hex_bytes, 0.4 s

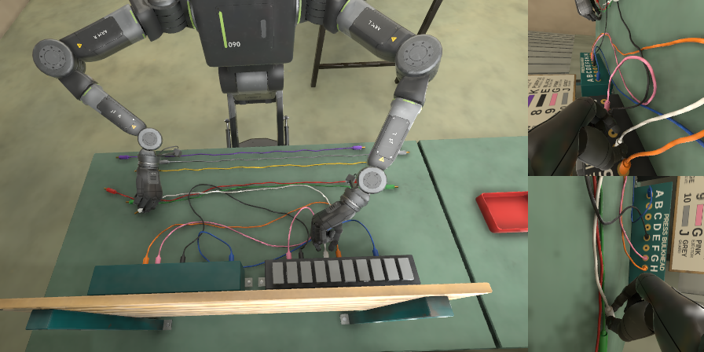R -415 793 348, -59 69 -42, 57 -1 -82, 0, tips 15 36 124, 16 58 125, 7 44 72, -10 40 63, -21 39 57. L 147 748 203, -1 69 -72, 100 2 0, 9, tips 15 -30 124, 15 -64 126, 7 -43 74, -9 -41 66, -21 -39 59. Base. Camera 809, -3 87 50, 100 3 0

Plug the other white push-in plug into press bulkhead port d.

80C8057FE800800800FFF8008008008008008008008017F08008067F07FD80E7E5800800800800800800E7B800800800800800800800800800800800800800800800800800800
